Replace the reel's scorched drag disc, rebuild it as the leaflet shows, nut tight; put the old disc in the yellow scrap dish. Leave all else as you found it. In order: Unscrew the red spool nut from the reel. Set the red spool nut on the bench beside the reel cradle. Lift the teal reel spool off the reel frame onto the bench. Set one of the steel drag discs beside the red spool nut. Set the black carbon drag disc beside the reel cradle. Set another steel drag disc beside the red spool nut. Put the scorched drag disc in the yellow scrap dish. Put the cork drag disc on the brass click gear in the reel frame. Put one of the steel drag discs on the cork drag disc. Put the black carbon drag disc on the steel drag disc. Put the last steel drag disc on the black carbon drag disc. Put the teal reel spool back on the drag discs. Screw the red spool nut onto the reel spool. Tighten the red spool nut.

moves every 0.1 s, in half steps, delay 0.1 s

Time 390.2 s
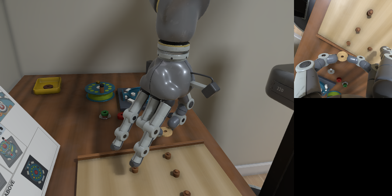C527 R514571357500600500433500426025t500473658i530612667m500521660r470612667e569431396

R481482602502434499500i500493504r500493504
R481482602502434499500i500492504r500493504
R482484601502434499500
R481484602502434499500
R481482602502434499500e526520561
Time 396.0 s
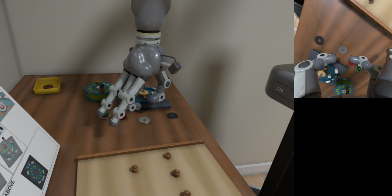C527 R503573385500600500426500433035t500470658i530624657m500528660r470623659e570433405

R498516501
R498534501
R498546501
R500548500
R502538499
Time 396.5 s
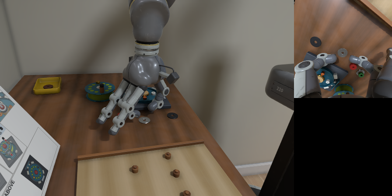C527 R503580385501600500426500433035t500470658i530624657m500528660r470623659e565436406

R500524500
R500510500
R501502502
hold
Rm500500501
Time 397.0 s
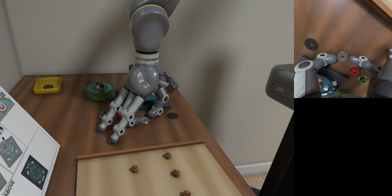C527 R503585385500600500426500433034t500470658i530624657m500528659r470623659e561439406

Rt500504501m500497501r500502498
Rt500505500m500496500
R500502500m500495500
Rt500503500m500495500
Rt500503500m500496500
Rt500498500m500499500
Rt500500499i500498502m500497499r500501499
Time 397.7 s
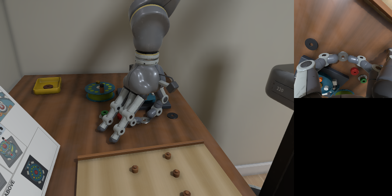C527 R503585385500600500426500433026t500474658i530624657m500523660r470622660e562439406

Rt500501499i500494505m500496498r500496503
R500498500t500503499i500493506m500495498r500494505
R500482500i500492506r500493506
R501462502500498500500i500492506r500494505e526484504
R501442513500482500500i500492506r500496503
R500434530500462500500i500492505
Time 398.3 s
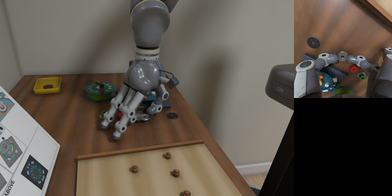C527 R503581385500600500426500432025t500474658i530615664m500522660r470614666e565437407

R498448546499442498500i500492505
R497466558499426498500i500492505
R497474564499420498500
R499474564502418499500i500494503r500499500
R499474564502418499500e529510542
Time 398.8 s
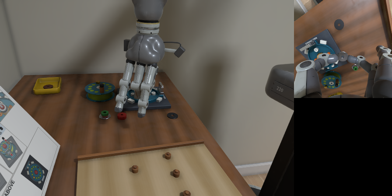C527 R502568398500600499475499403025t500474658i530604672m500522660r470612668e576434414

R498476562500420500500e529514546
R497476564500420500500e530518550
R499482555502430499500e523518543
R499492539502448499500
R499500524500468500500
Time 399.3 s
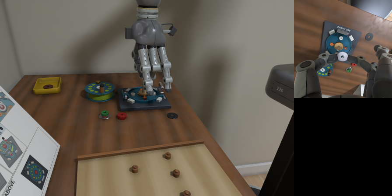C527 R502561415500600500548500412025t500474658i530600674m500522660r470605672e584438427

R498502510500486500500
R499500503
hold
hold
hold
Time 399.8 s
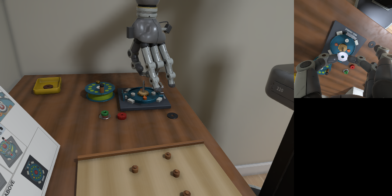C527 R502561418500600500560500420025t500474658i530600674m500522660r470605672e584439429

hold
hold
R500516500
R500532500
R500534500
R499526498
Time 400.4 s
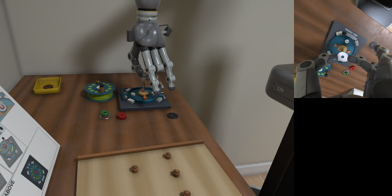C527 R502565418500600500560500420025t500474658i530600674m500522660r470605672e583441430

R499522498
R500522500
R500526500
R500530500
R500530500
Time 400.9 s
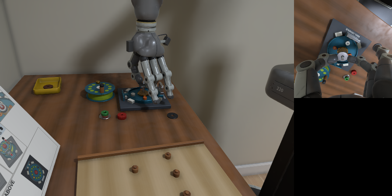C527 R501572418500600500560500420025t500474658i530600674m500522659r470605672e579444432

R502526499
R502514499
hold
hold
R500500500500498500500t500502499m500498499r500503498
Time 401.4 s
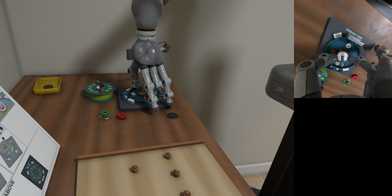C527 R502577418500600500560500420025t500474658i530600674m500522659r470605672e577446433

Rt500500499m500499500r500501500
Rt500498500m500502500
R500496500t500497500m500503500
R500480500500502500500t500495500m500505500r500500501
R502460499500504500500t500497500i500511494r500509494
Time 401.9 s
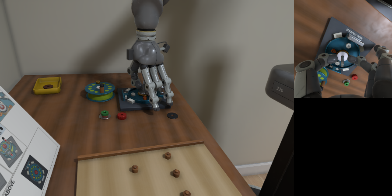C527 R502577418500600500561500421027t500473658i530600674m500523659r470605672e577446433

R509442492500514500500i500515491m500503500r500512492
R519436479500528500500i500516490r500512491e538460466
R535462461500552500500i500513491r500506495e530458459
R547494447500574500500i500510493r500505496e519460448
R552510439499584498500i500507494r500505496
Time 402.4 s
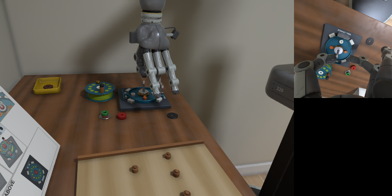C527 R506564414500600500540500408035t500470657i530617663m500528660r470615665e585436425

R555512435497586499500
R558512436498586501500i500501499r500505496
R558518436500588500500r500505496
R544524451499570498500i500503497r500505496
R522528475497534499500i500505496r500505496
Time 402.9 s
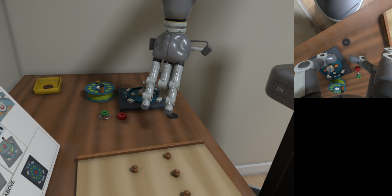C527 R523569395500600501454501411035t500470657i530621660m500528660r470621661e588426405

R506524493498510501500
R502512499
Rr500502498
Ri500502498
hold
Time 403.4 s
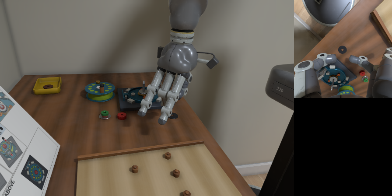C527 R525573393500600500446500416035t500470657i530624658m500528660r470623659e586427406

hold
hold
hold
R500516500i500503497
R500534500
R500546500
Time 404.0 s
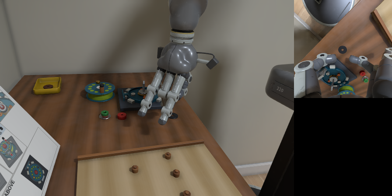C527 R525574393500600500446500416035t500470657i530623659m500528660r470623659e585427406

R502548499
R502538499500500500500e468520518
R500524500
R498512501
R499502498
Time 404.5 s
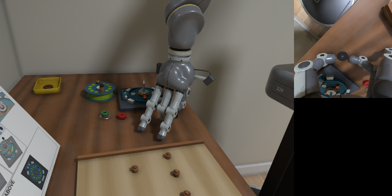C527 R525585393500600500446500416035t500470657i530622659m500528660r470623659e576433411

Rm500501501
Rt500500501
Rt500504501i500502498m500497501r500502498
Rt500505501m500496501
R500502500t500505500m500495500
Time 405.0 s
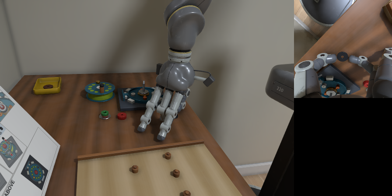C527 R525585393500600500446500416032t500471658i530622660m500527660r470623659e575433411

Rt500504500m500495500
Rm500495500
Rt500498500m500499500
Rt500500499i500502498m500497499r500501499
Rt500501499i500498502m500496498r500497503
R500498500i500495504r500494505
R500484500t500503499i500493505m500495498r500493506
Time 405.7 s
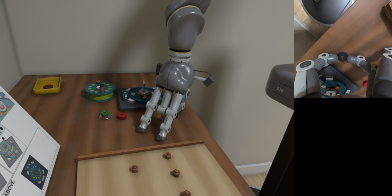C527 R525585393500600500446500416025t500473658i530620662m500522660r470620661e576433411

R501468502i500493505r500493505
R494448507500492500500i500493505r500494504
R487436514500478500500i500492505
R471444534500454500500i500492505
R457460551499432498500
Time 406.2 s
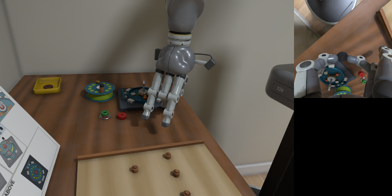C527 R523573396500600500456500410025t500473658i530609669m500522660r470606671e584428409

R447468560499420498500i500494503r500505497e505530567
R445470560500418500500e504534570
R447470560502420499500i500496502e499532559
R447470560502420499500
R451476554500428500500
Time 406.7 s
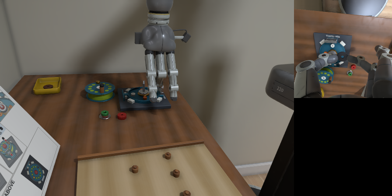C527 R508563411500600500530500405025t500473658i530601673m500522660r470609669e586435423

R468488538501450502500
R483498520503470501500
R492502508
hold
hold
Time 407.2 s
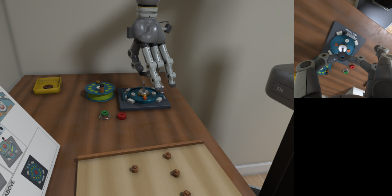C527 R502561418500600500560500420025t500473658i530601673m500522660r470610669e585440430

hold
hold
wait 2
R500516500
R500532500
R500532500
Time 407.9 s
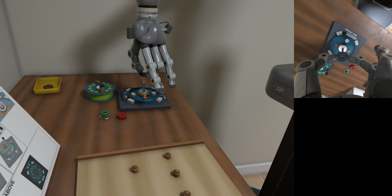C527 R502563418500600501560500420025t500473658i530601673m500522660r470610669e584440431

R500524500
R500522500
R500522500
R500524500
R500526500
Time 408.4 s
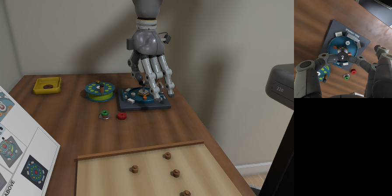C527 R502570418500600500560500420025t500473658i530601673m500522660r470610669e581443433

R500528500
R502524499
R502514499
hold
hold
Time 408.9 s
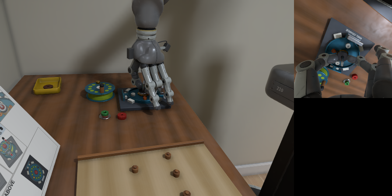C527 R502577418500600500560500420025t500473658i530601673m500522660r470610669e578446434

R500500500500498500500m500496499
Rt500501500m500499500r500501500
Rt500499500m500501500
R500496500t500497500m500502500
R500478500t500496500m500504500r500501500e513494501
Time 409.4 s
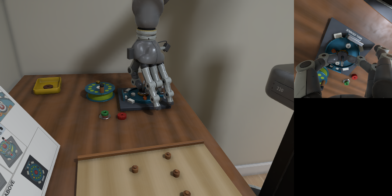C527 R502577418500600500561500421025t500473658i530601673m500522660r470609669e578446434

R497456497i500509495m500505500r500506496
R485444485i500515490r500509493
R469446468500498500500i500516489m500503500r500507495
R449470446500496500500i500514490r500505496
R433498431499494498500r500505496
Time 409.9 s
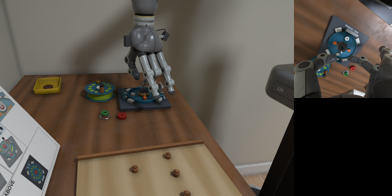C527 R498565415500600501561501421034t500470658i530613666m500527660r470616665e580442431

R426512423499494498500i500507495r500507494
R426514423500494500500e425536482
R431514425501494502500i500502498
R436520432501494502500
R457526455
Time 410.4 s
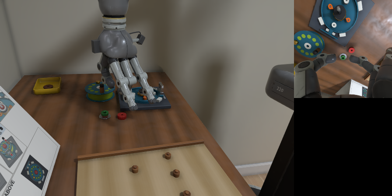C527 R480567395501600500565500424035t500469658i530624658m500528660r470624658e560451425

R483530481499498503500
R498520496
hold
hold
R501498502500500500500
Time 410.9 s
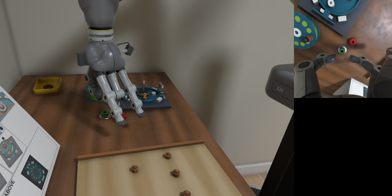C527 R474573388500600500567500426035t500469658i530624657m500528660r470624657e553455423

hold
R500500500
hold
hold
R498516501
R498534501
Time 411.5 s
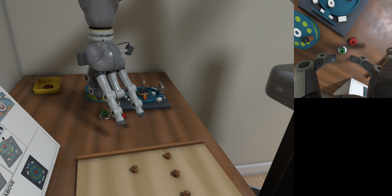C527 R474573388500600500567500426035t500469658i530624657m500528660r470624657e553455423

R498546501
R500548500
R501538502e486522508
R500524500e492516508
R500510500
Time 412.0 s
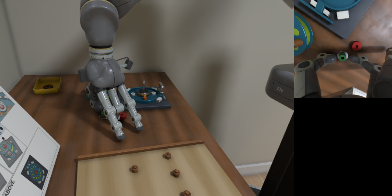C527 R474584389500600500567500426035t500469658i530624657m500528660r470624657e549461424

R502504499
hold
hold
Rt500505500m500496501
hold
Rm500496500
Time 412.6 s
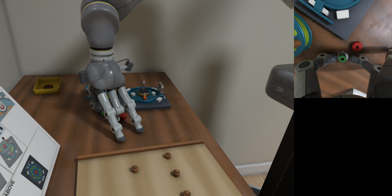C527 R474585389500600500567500426030t500472658i530624657m500525660r470624657e549462424

Rt500503500m500495500
Rt500503500
Rm500499500
Rt500500499i500499501m500498499
Rt500501499i500494505m500495498r500496503
R500492500i500493506r500492507
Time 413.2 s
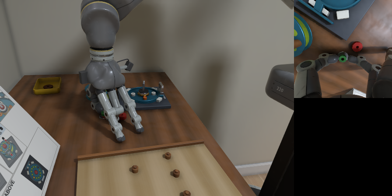C527 R474585389500600500567500426026t500474658i530623658m500523660r470623658e549462424

R500472500t500502499i500492506r500492506
R505450507t500503499i500492506m500495499r500492506
R518434516i500492506r500492506
R535438535500504500500i500492505r500492505
R555452557499506498500t500504499i500492505m500495498r500492505e569458523
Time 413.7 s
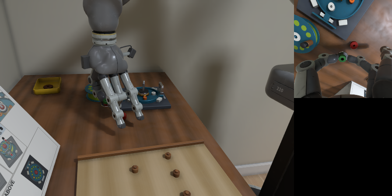C527 R476573391499600500567501425025t500473658i530612667m500522660r470612667e554456424

R567464571499506498500i500492505r500495503e577462528
R571466574499506498500i500493504r500494503e579460523
R569468570500506500500e578462514
R569470569499506498500e576466509
R557476558499506498500i500498501r500497501e561476504
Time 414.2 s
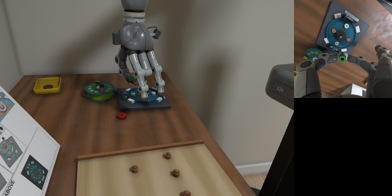C527 R494563410499600500562501422025t500474658i530602673m500522660r470602673e575444430

R538490538
R520500522
hold
hold
hold
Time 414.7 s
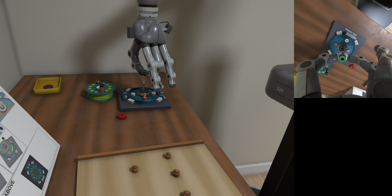C527 R502561418500600500561500420025t500474658i530600674m500522660r470600673e585440431

hold
hold
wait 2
R501516502
R499530503
R498532501
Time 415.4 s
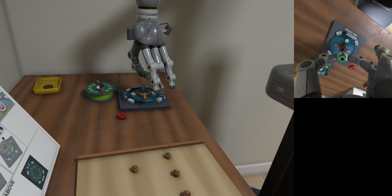C527 R502564418500600500560500420025t500474658i530600674m500522660r470600673e584441431

R500524500
R502520499
R500520500
R500524500
R500526500
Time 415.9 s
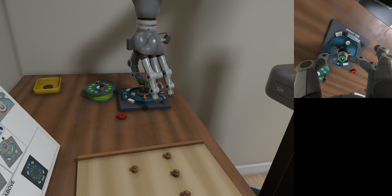C527 R501571418500600500561500420025t500474658i530600674m500522660r470600673e581444433

R500524500
R500522500
R502512499
hold
R500500500
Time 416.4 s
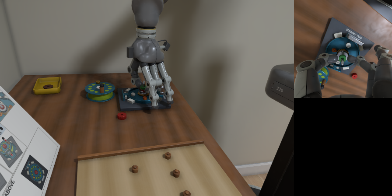C527 R502576418500600500561500420025t500474658i530600674m500522660r470600673e578446435

hold
Rt500502498m500496498
Rt500501500m500499500
Rt500499500m500501500
Rt500498500m500502500
R500498500t500496500m500504500
